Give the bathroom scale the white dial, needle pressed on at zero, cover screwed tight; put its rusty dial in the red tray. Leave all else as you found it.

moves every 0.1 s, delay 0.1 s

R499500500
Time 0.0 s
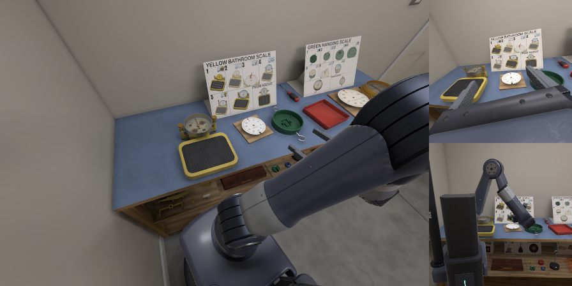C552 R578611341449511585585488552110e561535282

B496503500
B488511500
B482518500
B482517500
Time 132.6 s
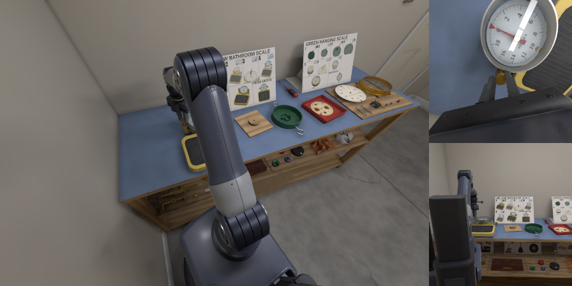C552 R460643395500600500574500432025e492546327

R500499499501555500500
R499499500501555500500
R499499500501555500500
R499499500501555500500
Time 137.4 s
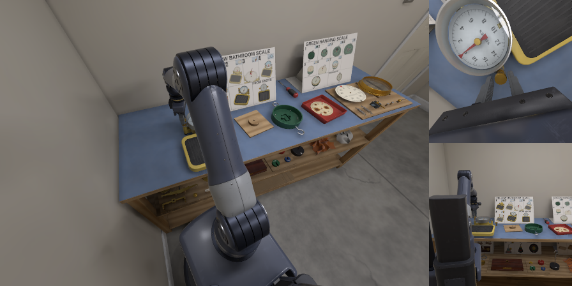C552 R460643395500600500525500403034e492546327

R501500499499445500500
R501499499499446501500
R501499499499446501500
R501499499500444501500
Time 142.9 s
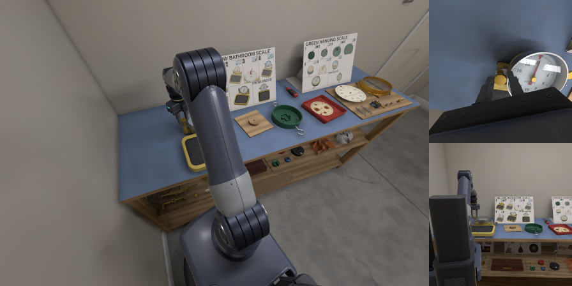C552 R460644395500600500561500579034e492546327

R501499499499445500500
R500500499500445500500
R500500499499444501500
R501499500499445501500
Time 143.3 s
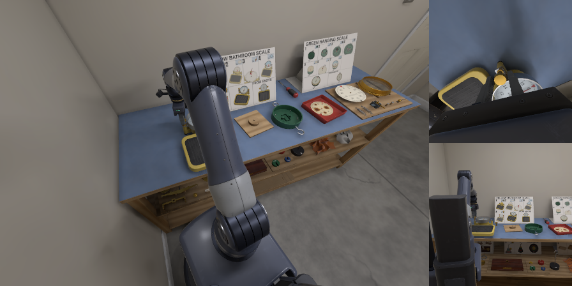C552 R460644394500600500472500596034e492546327

R501499500499445500500
R501499499499445500500
R501499499499444501500
R501499499499445501500
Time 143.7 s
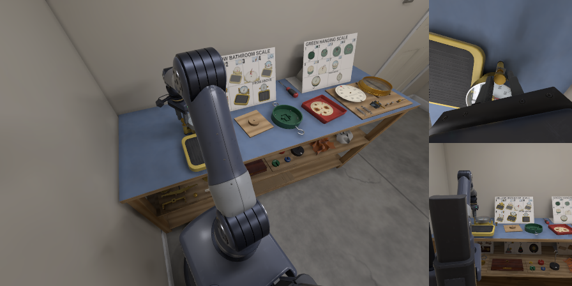C552 R460644395500600500415500552034e492546327

R501499499500445500500
R500500499500445500500
R500499500499448500500
R501499500499467500500
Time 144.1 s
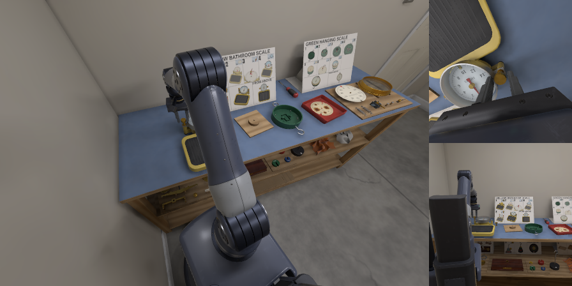C552 R460644395500600500407500464034e492546327

hold
hold
R501499499500500500479
hold
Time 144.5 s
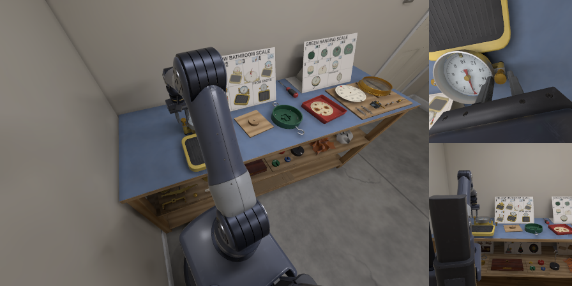C552 R460644395500600500411500455034e492546327

hold
hold
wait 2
R501500500501524500500
R501500500501547500500
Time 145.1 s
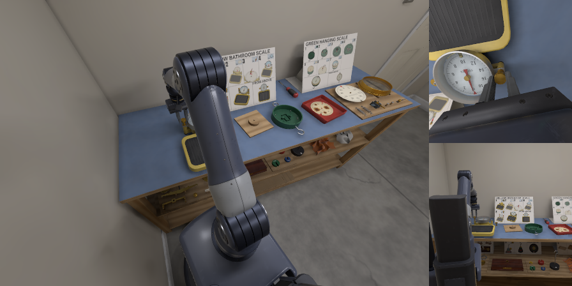C552 R460644394500600500409500459025e492546327

R501500500501555500500
R500500500501555499500
R500500500502555499500
R500500500502553499500
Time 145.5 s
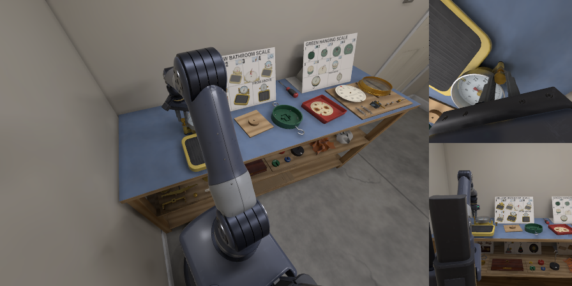C552 R460644395500600499408500538025e492546327

R500500500501541499500
R500500500501527500500
R500500500501521500500
R500500500500520500500
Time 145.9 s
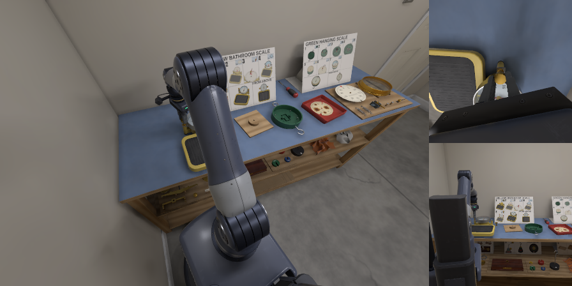C552 R460644395500600500439500579024e492546327

R500500500500520500500
R500500500500519500500
R500500500500519500500
R500500500500519500500
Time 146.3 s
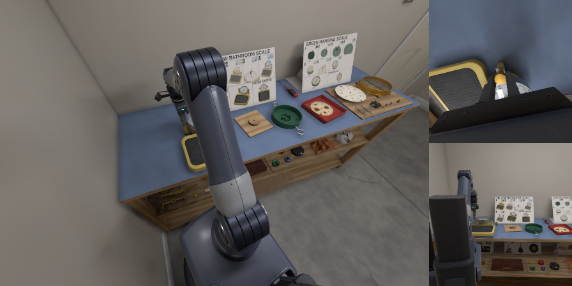C552 R460644394500600500465500594024e492546327

R500500500501520499500
R500500500501520499500
R500500500500519500500
R500500500500520501500
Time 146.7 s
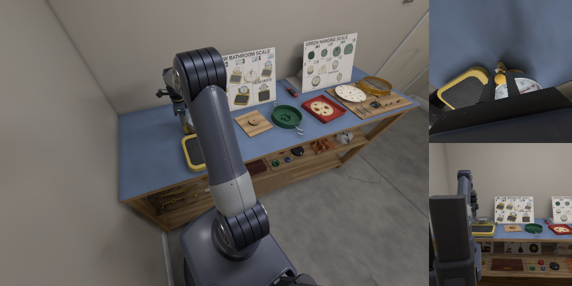C552 R460644394501600500497500600024e492546327

R500500500500520500500
R500500500500520500500
R500500500501520500500
R500500500501519500500
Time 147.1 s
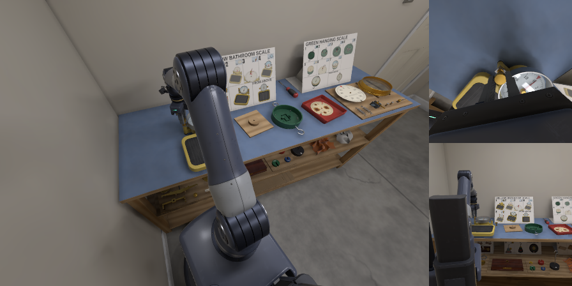C552 R460644394500600500523500597024e492546327

R500500500500515500500
R501499500500497500500
hold
hold
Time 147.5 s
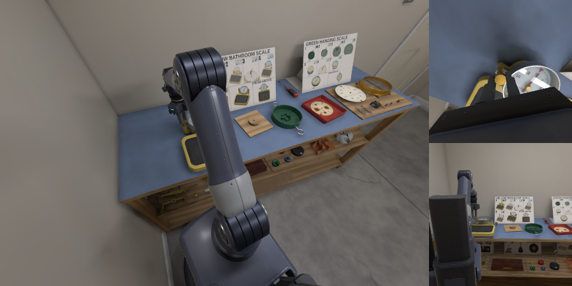C552 R460644394500600500537500593025e492546327

hold
hold
R501499499500499500515
R501499499500499500514
hold
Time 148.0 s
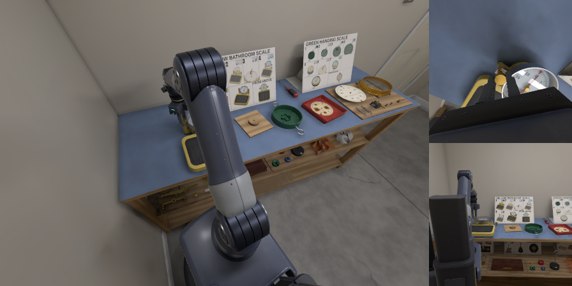C552 R460644394500600500534500594034e492546327

hold
hold
hold
R501489500500499500500
R503480500500496501500
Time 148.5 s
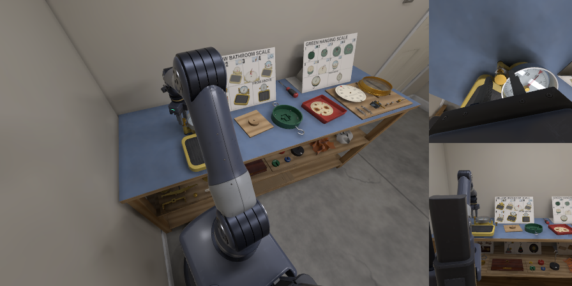C552 R460643394500600500534500594038e492546327

R507482502500488501500
R512488504500478500500
R517495506500466500500
R522498508500457500500
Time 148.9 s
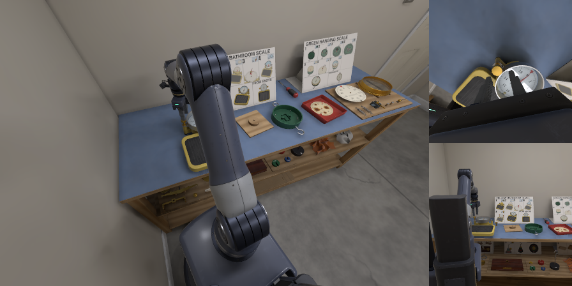C552 R465637396500600500501500600038e496544326

R523499508499455500500
R524499508499454500500
R524499508499453501500
R524499508500453501500
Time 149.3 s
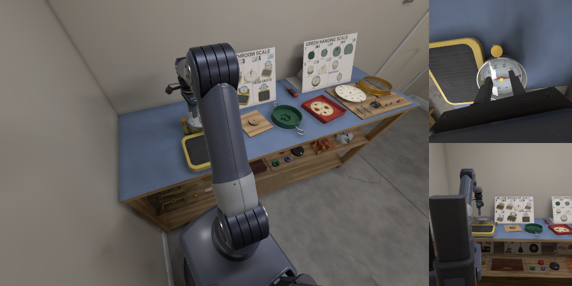C552 R474636400500600500437500578038e500544327

R524499508500452500500
R523499508500452500500
R522500508499453500500
R522501507499453500500
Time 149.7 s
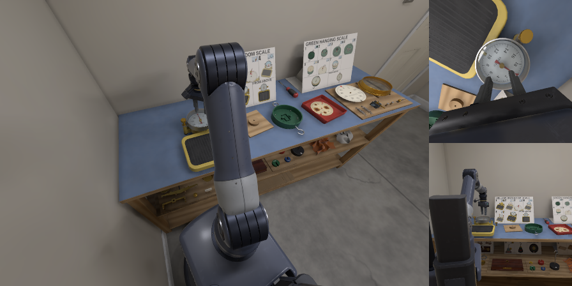C552 R485636404500600500401500516038e504544329

R521501507499453500500
R520501507500452500500
R519502507500451500500
R518503507500451500500
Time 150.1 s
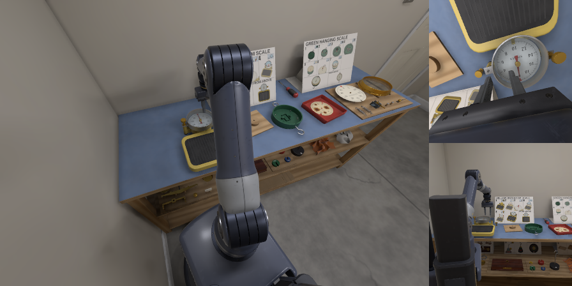C552 R493637408500600500415500447038e507545331

R516504507499451500500
R515505506499451500500
R514506506500451501500
R514506506500450501500
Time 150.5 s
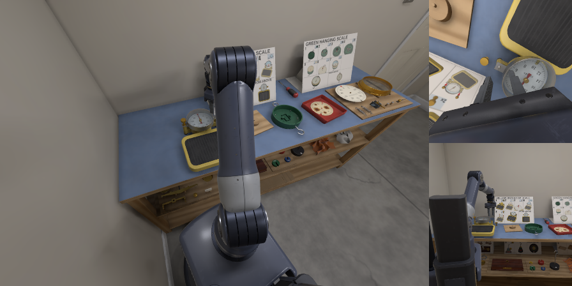C552 R500640411500600500473500404038e510548334

R512507505500450500500
R511508505500449500500
R510508505500449500500
R510508506500449500500
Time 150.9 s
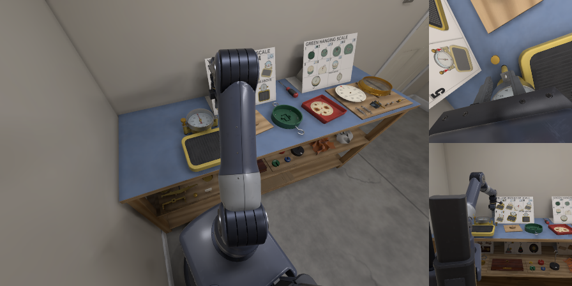C552 R504643413500600500539500408038e512549336

R510508505499450501500
R510508505499452501500
R509508504500458500500
R506509503501467500500
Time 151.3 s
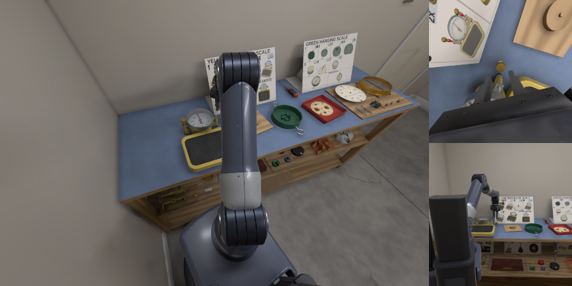C552 R508647416500600500590500457038e514552339

R504513501500479500500
R502515500500490500500
R501509500
R500502499
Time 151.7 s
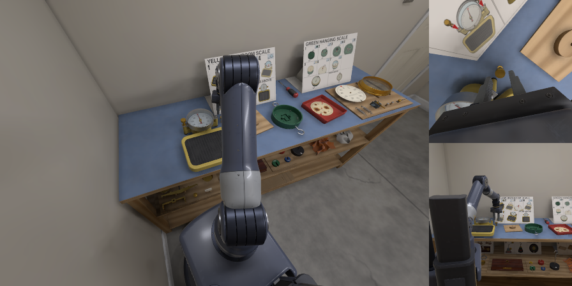C552 R510653417500600500599500483038e514555342

hold
hold
R500506499
R499512499500499500500
R499514499
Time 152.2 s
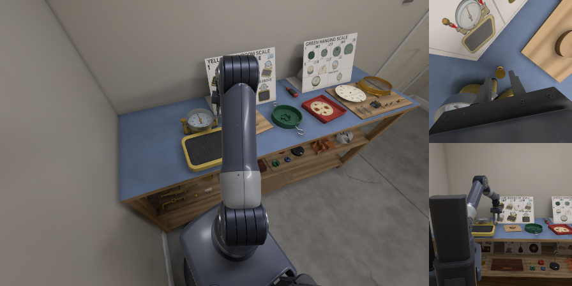C552 R509654417500600500599500483038e514556342

R500512499
hold
R500501499
R500499499
